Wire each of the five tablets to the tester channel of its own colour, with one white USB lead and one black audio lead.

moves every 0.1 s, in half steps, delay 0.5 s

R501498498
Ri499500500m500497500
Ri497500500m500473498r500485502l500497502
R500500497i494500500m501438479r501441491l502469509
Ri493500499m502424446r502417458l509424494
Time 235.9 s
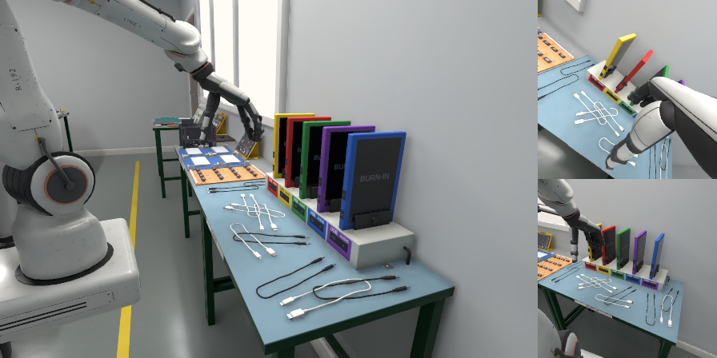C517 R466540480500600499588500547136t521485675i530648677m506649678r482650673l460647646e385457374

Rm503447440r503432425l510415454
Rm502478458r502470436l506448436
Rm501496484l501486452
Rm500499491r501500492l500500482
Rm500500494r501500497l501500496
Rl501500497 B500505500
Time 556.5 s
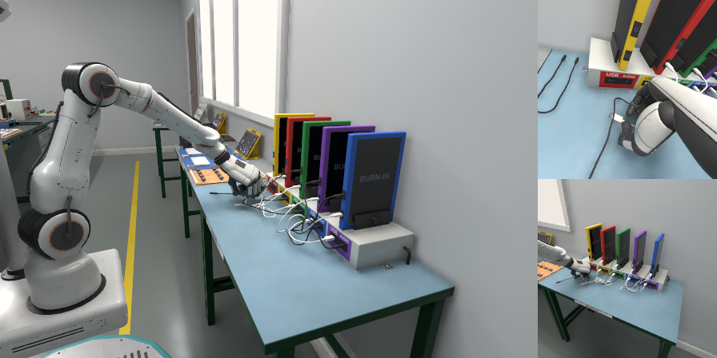C517 R478611531505596526599500484003t524549654i525585657m509561605r486557594l470555584e389503439

R498502499
R498502499
R498502499t500502500i500497500
Rt500504500i500495500
Ri500495500
Rt501504500i501495500
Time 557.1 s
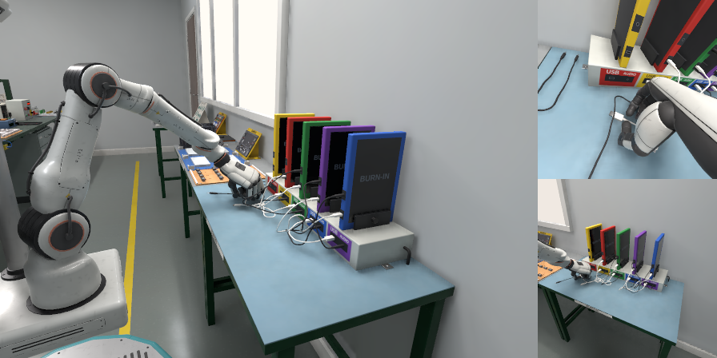C517 R478612531505596526599500484003t524549654i525585657m509561605r486557594l470555584e389503439

R501500498i501495500
R501502498t500503500i500495500
Rt500503500i500495500
Rt500504500
Rt500499500i500499499
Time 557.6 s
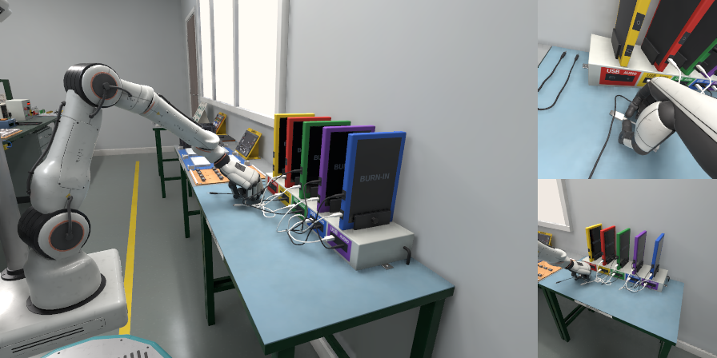C517 R477612531505596526599499484000t524553654i526579657m509561605r486557594l470555584e389503440

Rt500503498i501495497m500500499r500500498l500500499
R498504499m500500497r500501497l500501497
Rm500500496r500501496
Rt500504499m500500496r500501496l500501497
Ri501495498m500500496r500501496l500501497
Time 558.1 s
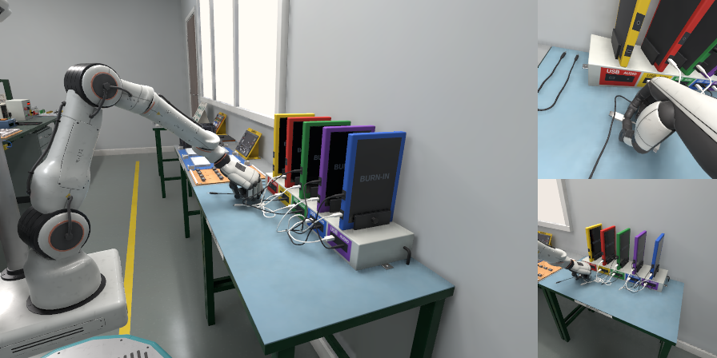C517 R478613531505596526599499484000t525555654i526576657m509561605r486557594l470555584e389503440

Rt500505498m500500496r500501497
R498500496i501494497m500501497r500501497l501500498
R497498490497502500500t500506498i501493497m500501497l501500498
R496494485493504503500
R495490477489506502500t501507497i502493496m500500498r500501498l500501498
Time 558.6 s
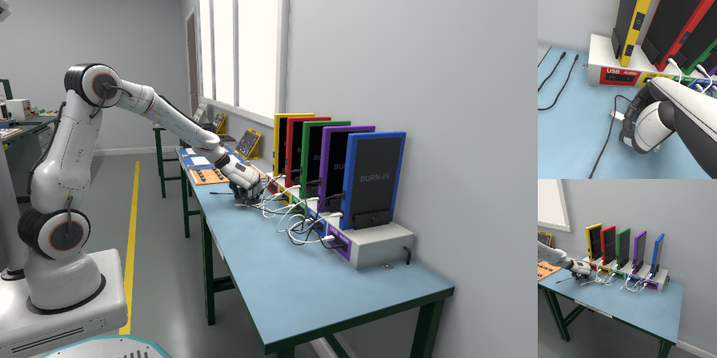C517 R478613531505596526599499484000t525556654i527575656m509562600r486558588l469557580e389503440

R496486470486508502500t501509496i502492496m500500497r499501497l500501498
R496486470486508502500i502491495m500501496r499501497l500501497
R496488475488506504500t501510495r499501497
R496492485i501490494m500501498
R499496494497500500500r500501498l500501499
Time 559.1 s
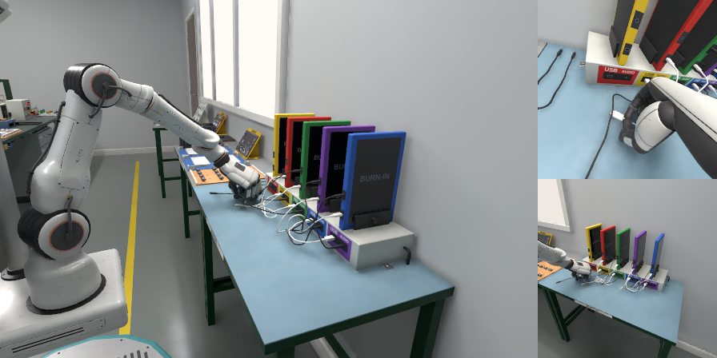C517 R477612528504598521598500481000t525556655i527574657m509563595r486559585l470557577e389503439

Rt500507497i500493497m500500498r500501498l500501498
Rt500506497i501495497
R500496497
R500486497500504500500i501494497
R500476497502508501500
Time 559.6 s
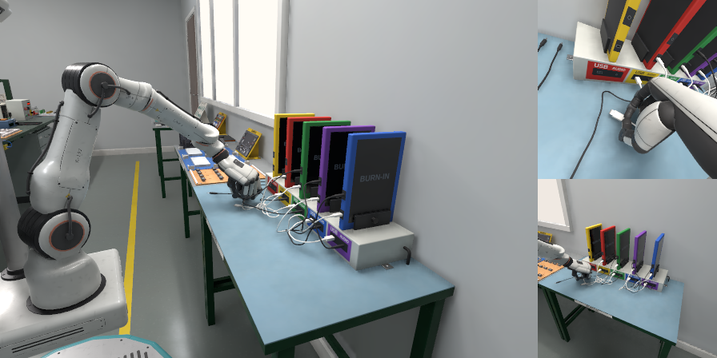C517 R476610522503599513597500477000t525556655i527574657m509564591r485560581l469559574e388503439

R500470503503516500500
R503472507504526501500
R504474515504534501500
R505476521506536499500t501508496i502493496
R509484526506536499500t501509495i502491495
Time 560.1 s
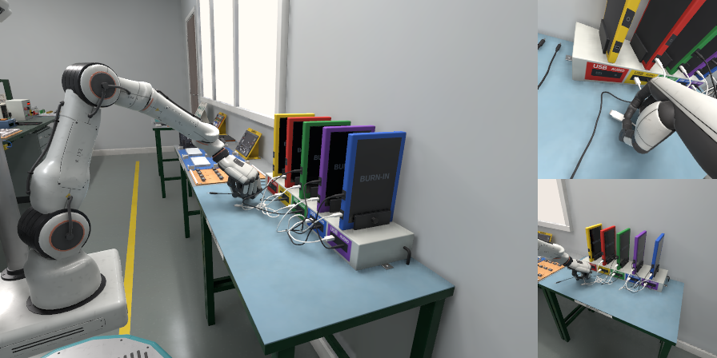C517 R476607522504599513596500472000t525556655i527574657m509564589r485561580l469559572e388502439

R511490530507538500500t501510495
R510496531506536499500t501512494i501489494
R510498531506536499500t501513494i502488493
R513502531507536497500
R514504529505536496500
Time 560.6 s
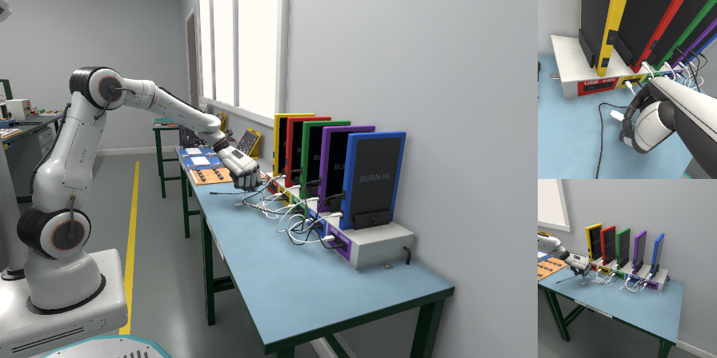C517 R478601528509598517582502443000t525556655i527574657m509564589r485561580l469559572e390506446

R515506528505536496500t501513493
R515508528505536496500
R517512522505532496500
R517516517505530496500
R516518512504520498500
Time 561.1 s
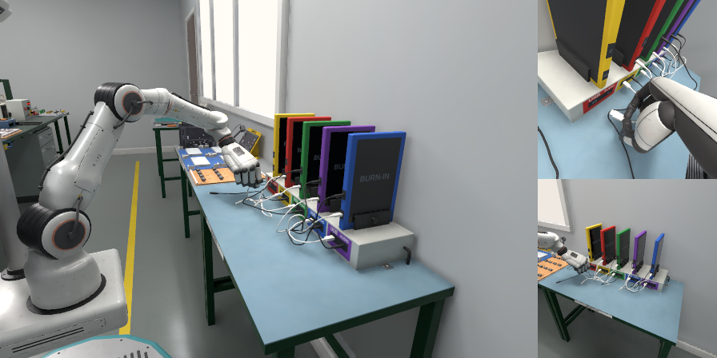C517 R481601536517597517561504421000t525556655i528574657m509564589r485561580l469559572e397516460

R514516508501510498500
R509508501501504498500
Rt501511494i501489493m500500499r500501499
Rt500507496i500492496
Rt500506497i500494497
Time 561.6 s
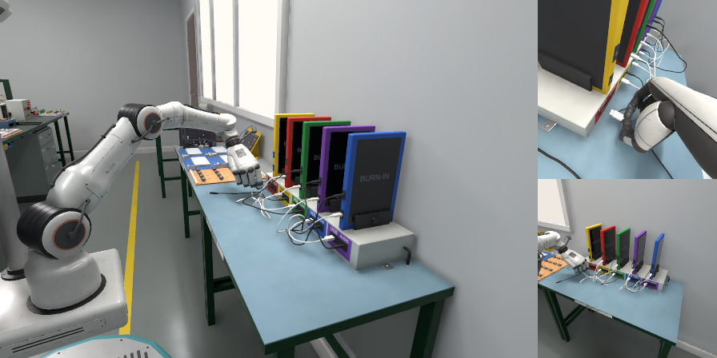C517 R486605542524596515536506407000t525556655i528574657m509564589r485561580l469559572e403530472

hold
hold
Ri501494496
R506498499
R512498501
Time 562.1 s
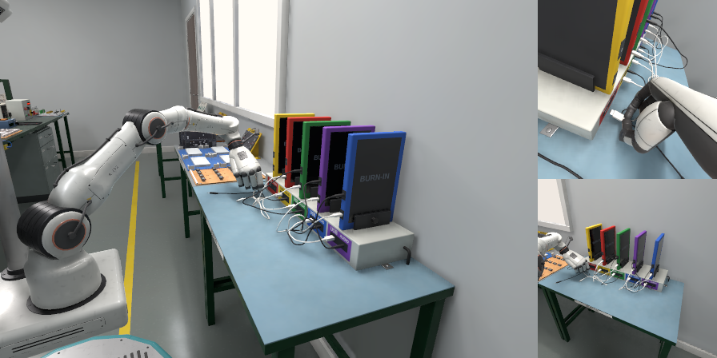C517 R488606543525596515534506406000t524556655i526574657m509564589r486561579l469559572e404532473

R512498501
R509498501
R504496501
R503496500
R503494500501500498500t501507496i502492496
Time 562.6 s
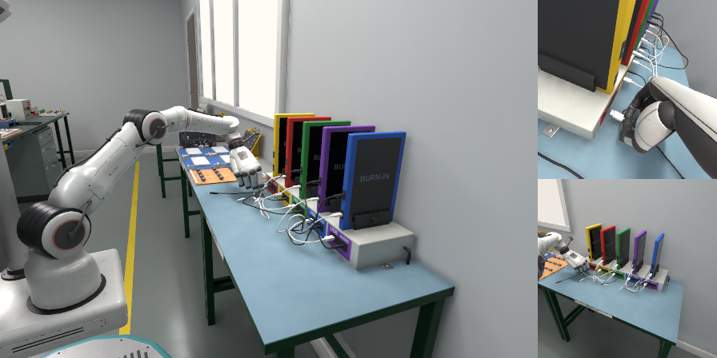C517 R489606543525596515534506406000t524556655i526574657m509564589r486561579l469559572e405533474

R503494500t502509495i502491495
R502492501t502510495i502490494
R502490501t502511494i502489493
Rt502512494i502488493
R503492500t502513493i502487492
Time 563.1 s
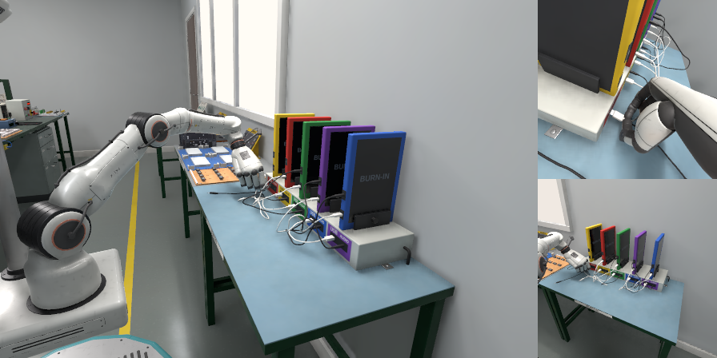C517 R490606544525596515534506406000t524556655i526574657m509564589r486561579l469559572e406534474

R503490500
R502490497
R502490497
R504490498
R504490498
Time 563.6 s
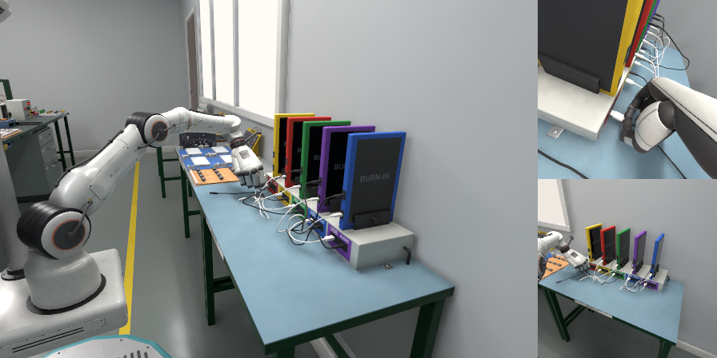C517 R490605544526595515534506406000t524556655i526574657m509564589r486561579l469559572e406534475

hold
hold
hold
R506496499t504519489i504481488m500500501r500500501l501500501
R510496500t505526484i505475482
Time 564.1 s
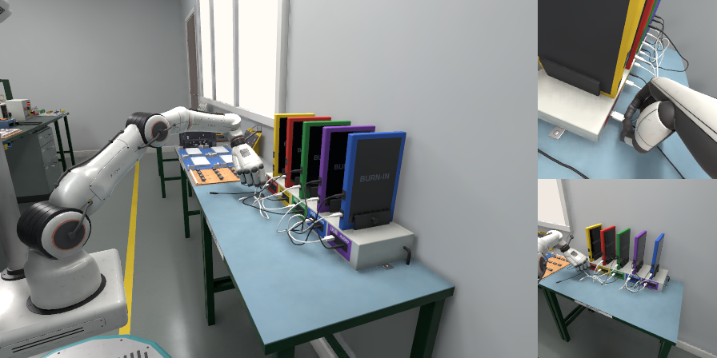C517 R490604544525596515534506406000t523556655i526575657m509564589r486561579l469559572e406534475

R512494501i506475482
R515494503r500500499
R515494503l500500499
R518492503
R521492505
R524492505
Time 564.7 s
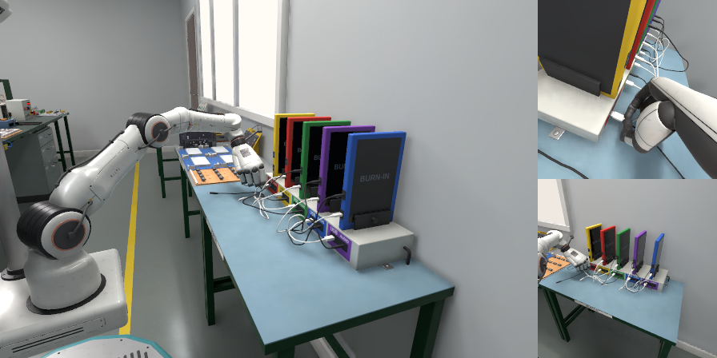C517 R490604544525596515534506406000t523557655i527575657m509564589r486561580l469559573e406535475

R518494503
hold
hold
hold
hold
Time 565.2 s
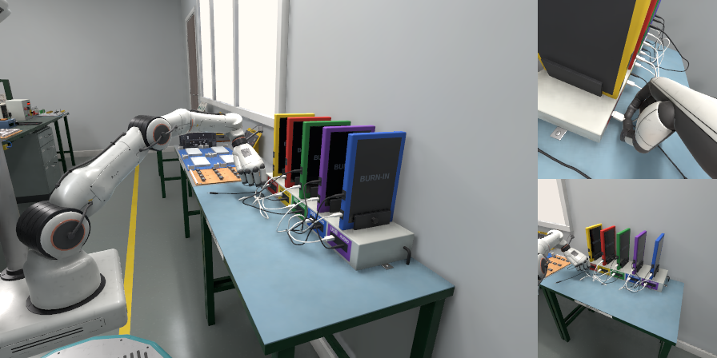C517 R492604545525596515533506406000t522557655i526575658m510564589r486561579l468559572e407538476

hold
R512496496
R507496490t506521487i505479485m500500502r500499502l501499502
R504498491t504507494i502494493m499500506r500499505l502496504
R501498491t502495499i499507499m499500509r500499508l501497510
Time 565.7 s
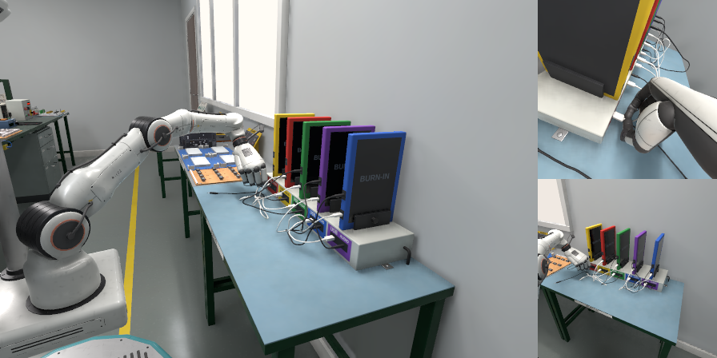C517 R492604545525596515533506406000t522557655i526575658m510564589r486561579l468559572e407538476

R499496492t502493500i499510500m499499512r500497511l501498506
R494494491t501492501i498510501m500499509l500500504
R490490493i499504501m500498506l501500502
R489482495t500498500i500501500m500500503r500500502l500500502
R480476493500492500500t500499500i500501500l500500503
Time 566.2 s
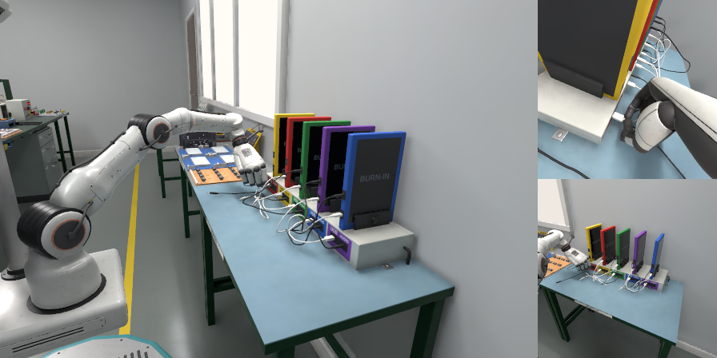C517 R492604544526595515534506406000t523556654i527575656m509563593r486560583l470557575e407535475

R469476495500484500500
R467478501500476500500l501500502
R472484512500468497500
R477490518500464497500
R479494522500466497500
